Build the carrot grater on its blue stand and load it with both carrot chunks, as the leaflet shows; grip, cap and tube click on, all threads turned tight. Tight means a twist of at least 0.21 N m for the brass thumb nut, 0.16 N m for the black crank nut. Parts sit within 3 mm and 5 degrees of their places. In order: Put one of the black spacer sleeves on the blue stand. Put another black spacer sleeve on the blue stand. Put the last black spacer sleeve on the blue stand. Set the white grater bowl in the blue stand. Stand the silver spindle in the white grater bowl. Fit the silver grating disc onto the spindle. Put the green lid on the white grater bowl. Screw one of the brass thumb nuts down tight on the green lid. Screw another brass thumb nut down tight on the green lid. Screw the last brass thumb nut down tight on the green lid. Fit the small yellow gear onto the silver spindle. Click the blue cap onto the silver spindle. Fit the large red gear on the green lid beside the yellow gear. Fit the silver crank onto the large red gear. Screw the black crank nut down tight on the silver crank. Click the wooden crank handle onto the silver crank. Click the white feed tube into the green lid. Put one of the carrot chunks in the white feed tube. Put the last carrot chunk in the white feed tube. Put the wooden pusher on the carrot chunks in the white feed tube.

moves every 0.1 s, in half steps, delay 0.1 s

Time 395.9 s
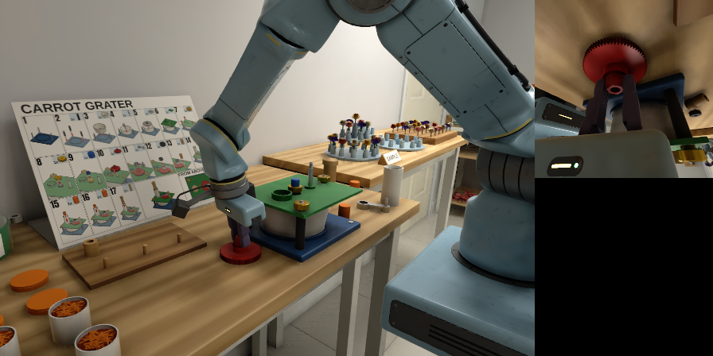C516 R491578408514598509442501582019e530474360

R502434501
R505404503500502500500
R508386510
R518376520500504500500
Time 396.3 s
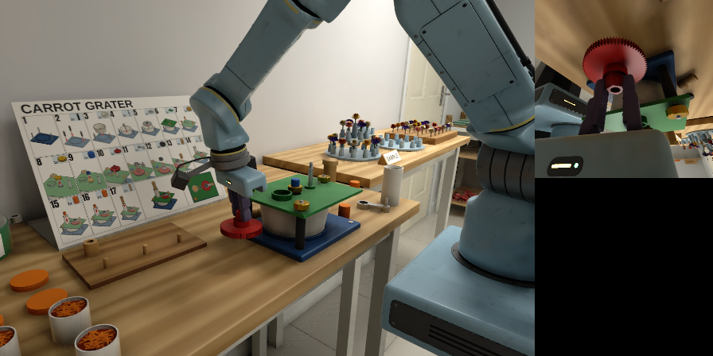C516 R492559409514599510443500582019e539463361

R532378531500508500500
R549394550498512499500
R563416564499516497500
R578452577501520498500
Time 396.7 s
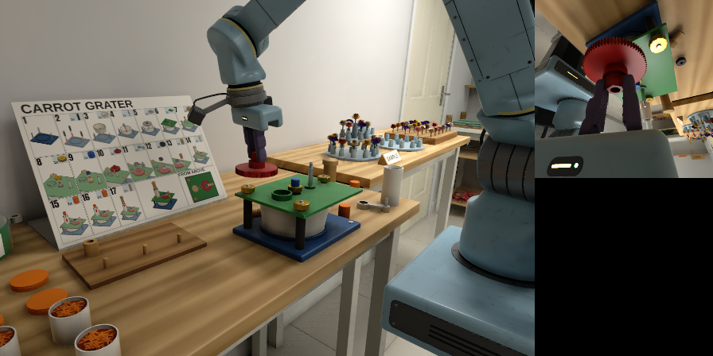C516 R502536418515599508450501587019e553450368

R588482584500522500500e530474535
R587510585500522500500e511486534
R582528582501520498500
R566530564501516498500
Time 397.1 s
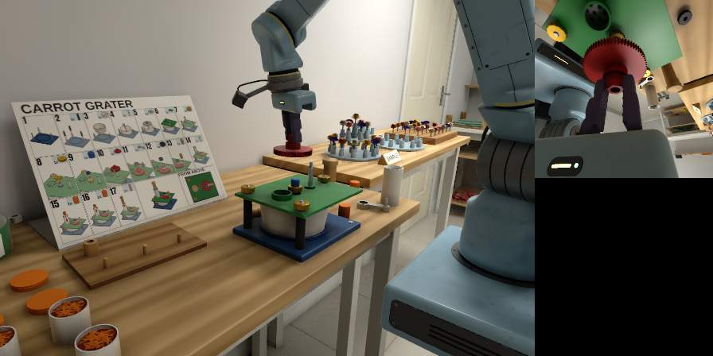C516 R520536436516598506464501593019e556446376

R544524542500510500500
R523514520500506500500
hold
hold
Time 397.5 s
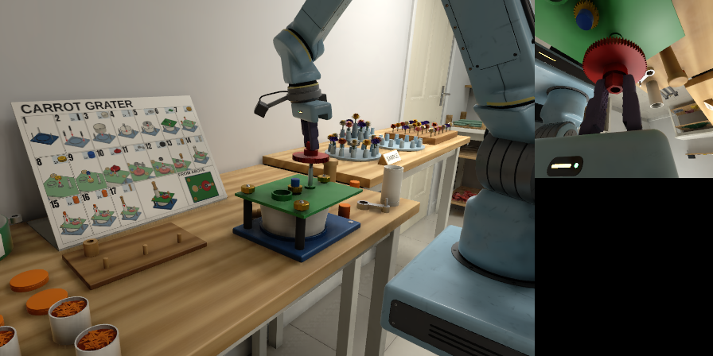C516 R527540442517598505469501595019e555446379

hold
R500506500
R503514499502498501500
R501518498
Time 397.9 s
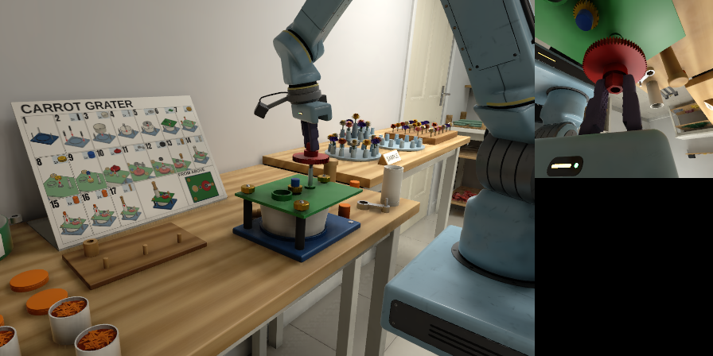C516 R527541442517598505469500595019e554447379

R500518500
R500520500
R500518500
R500510500
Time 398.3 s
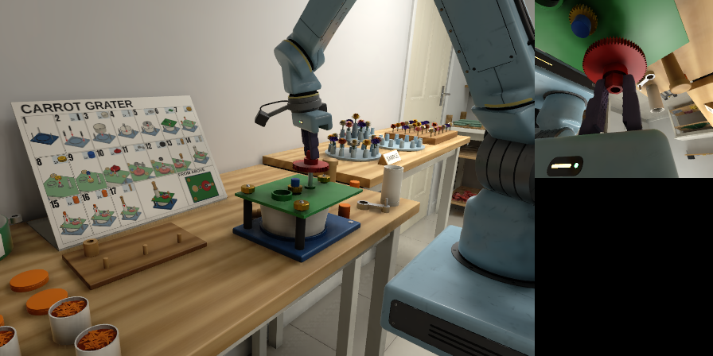C516 R527545442516598505468500595019e552448380

R500506500
hold
hold
R500520500501502498500
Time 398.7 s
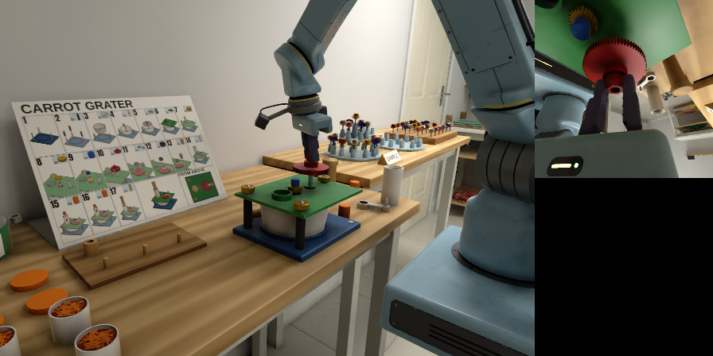C516 R527546442516598506468500595019e552448380

R500540500
R500540500
R500528500500500500512
R500516500
